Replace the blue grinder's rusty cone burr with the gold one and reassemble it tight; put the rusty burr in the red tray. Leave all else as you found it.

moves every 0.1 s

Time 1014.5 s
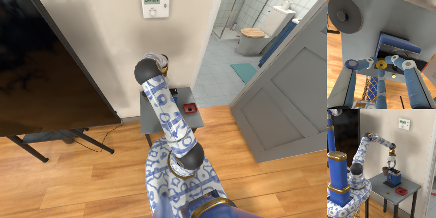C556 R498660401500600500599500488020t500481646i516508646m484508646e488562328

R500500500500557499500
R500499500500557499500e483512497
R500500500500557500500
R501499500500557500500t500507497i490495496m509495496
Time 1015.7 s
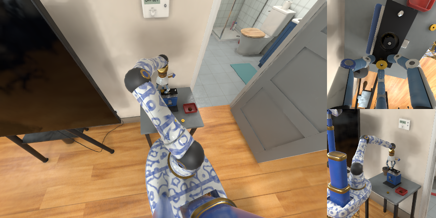C556 R498660401500600500492500400035t500474646i522512646m477512646e477570327

R500499500500495500500
R500499500500475500500
R500500500500454500500e507492501
R501500499500444500500
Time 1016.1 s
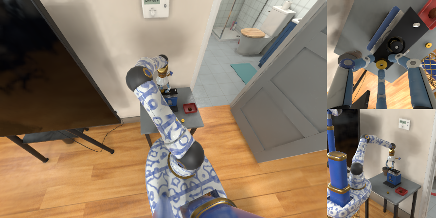C556 R498660401500600500536500407038t500473646i524513646m476513647e479569327

R500500500500443500500
R500500500500443500500
R500499500500443500500
R500499500500443500500
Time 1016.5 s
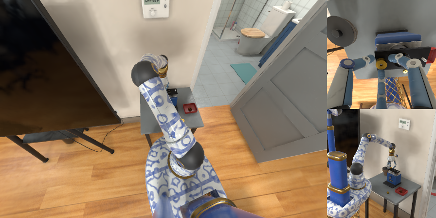C556 R498660401500600500593500464038t500473646i524513646m476513647e485564327

R500499500500443501500
R500500500500443501500e513493502
R501500499500443500500
R500500500500443500500
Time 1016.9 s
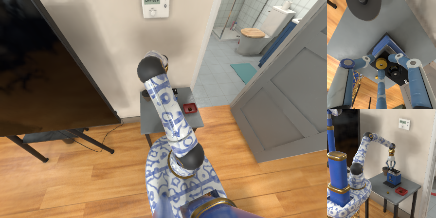C556 R498660401500600500589500545038t500473646i524513646m476513647e491560328

R500499500500443500500
R500499500500443500500
R500500500499443500500
R501500500499443500500
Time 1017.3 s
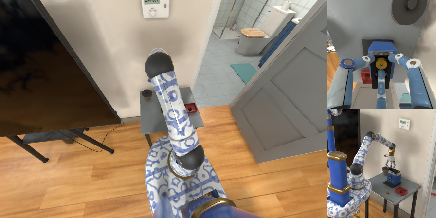C556 R498660401500600500527500596038t500473646i524513646m476513647e497558329

R501500500500443500500
R500499500500443500500
R500499500500443500500
R500500500499443500500
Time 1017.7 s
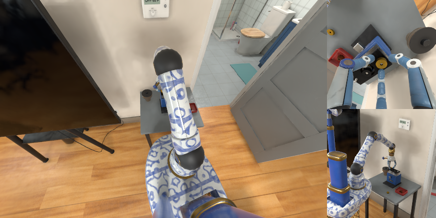C556 R498660401500600500455500589038t500473646i524513646m476513647e504556330

R500500500499444500500e512499503
R500500500500444501500
R500500500500443501500
R500499500500443500500
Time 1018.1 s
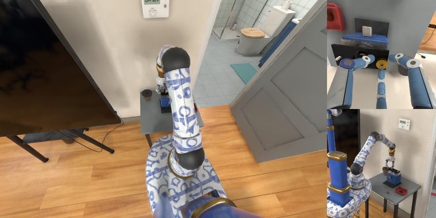C556 R498660401500600500402500517038t500473646i524513646m476513647e510555332

R500499500500443500500
R500500500500443500500
R500500500500443500500t500502500i497499500m503499500
R500500500500443500500t500508500i492496500m508496500
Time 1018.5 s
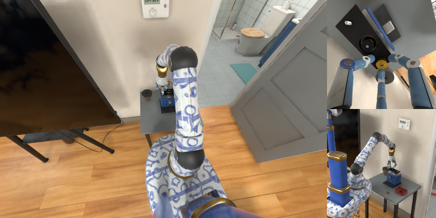C556 R498660401500600500421500439036t500474646i523513647m477513647e517555333

R500499500500448500500t500504501i497499500m503499500
R500500500500469500500t500503499i494497498m506497498
R500500500500489500500t500501500i498499500m502499500
Rt500505500i497498500m504498500
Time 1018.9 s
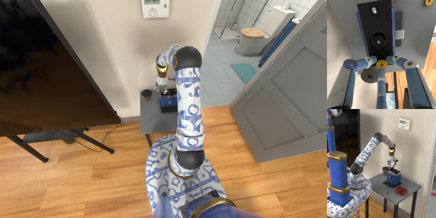C556 R498660401500600500450500413026t500479646i518510646m482511646e520556334

Rt500503501i502501501m499500501
Rt500504500
R500500500500506500500t500502499i495497498m505497498
R500500499500526500500t500506497i489494495m511494495e490499497
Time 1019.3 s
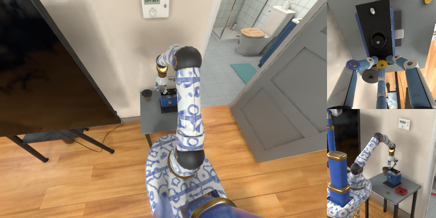C556 R498660401500600500444500417023t500482646i518510646m482510647e520555334

R500500499500546500500t500509495i485491493m515491492
R500500500500555500500i487493494m513492493
R500499500500557500500i488494494
R500499500500557500500
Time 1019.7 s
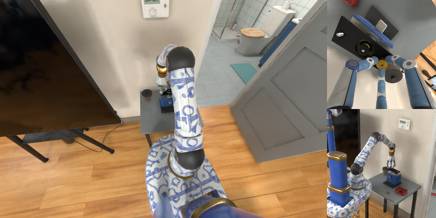C556 R498660401500600500404500472020t500482646i517509646m484509646e514555332

R500499500500557500500
R500499500500557500500
R500499500500557500500
R500499500500557500500
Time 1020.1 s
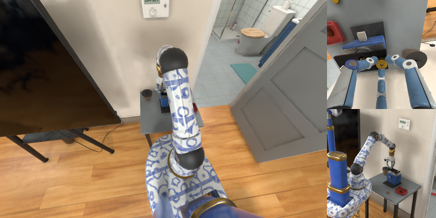C556 R498660401500600500421500561020t500482646i517508646m484509646e508555331

R500499500500557499500m511492494
R500499500500557499500e481503496
R500499500500557500500
R500499500500557500500
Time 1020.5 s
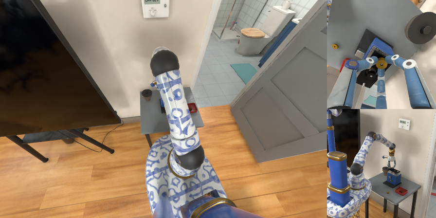C556 R498660401500600499492501600020t500482646i517508646m484508646e502556330

R500499500501557500500
R500499500501557499500
R500499500500557500500
R500499500500557500500
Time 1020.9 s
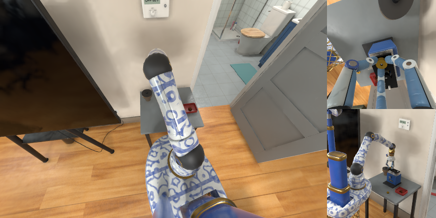C556 R498660401500600500568500573021t500482646i517508646m484508646e496558329

R500499500500557500500
R500499501500557499500e482508497
R500499501500557500500
R500499501500557500500
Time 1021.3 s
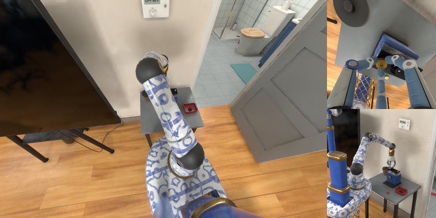C556 R498660401499600500600501498021t500482646i516508646m483508646e489561328

R501499500500557500500
R501499500500557499500
R501499500500557499500e483512497
R501499500500557499500
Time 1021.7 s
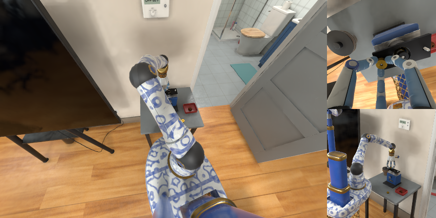C556 R498660401500600500573500432021t500482646i516508646m483508646e483565327

R501499500500557500500t500507497i492495496m508495496
R501499500500557500500t500502499i498499499m502498499
R501499500500552500500t500499500i501500500m499500500
R500499500500532499500t500499500i501501500m499500500
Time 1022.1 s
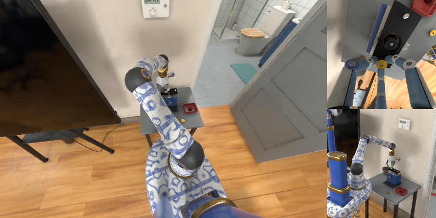C556 R498660401500600500495500400023t500481646i518509646m482509647e478570326

Rt500498500i501501500m499501500
R500500500500501500500t500497500i502502500m498501500
Rt500493500i505503500m495503500
Ri505503500m495504500
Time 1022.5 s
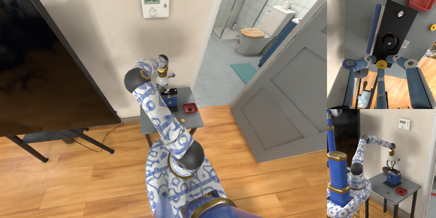C556 R498660401500600500492500400029t500477646i520510646m480510647e477570326

R500500500500495500500i504503500
R500500500500475500500
R500499500500454500500e508492501
R500499499500444500500
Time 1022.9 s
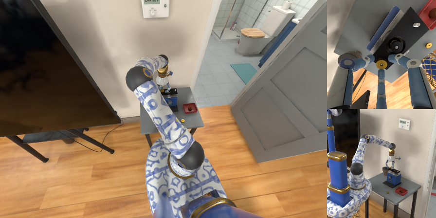C556 R498660401500600500536500407038t500473646i523513646m476513647e479569327

R500500500500443500500
R501500500500443500500i500500501
R501499500500443500500
R500499499500443500500
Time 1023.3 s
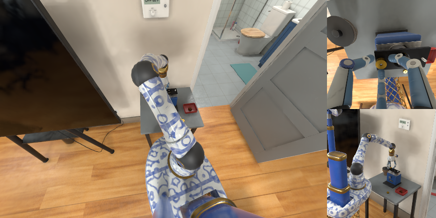C556 R498660401500600500593500464038t500473646i524513647m476513647e485564327

R500500500500443500500
R500500500500443500500e513493502
R500499500500443500500
R500499500500443501500
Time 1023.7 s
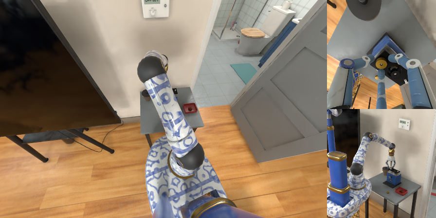C556 R498659401500600501589499545038t500473646i524513647m476513647e491560328

R501500500499443500500
R500500500499443500500
R499500500500444500500
R500499500500443501500
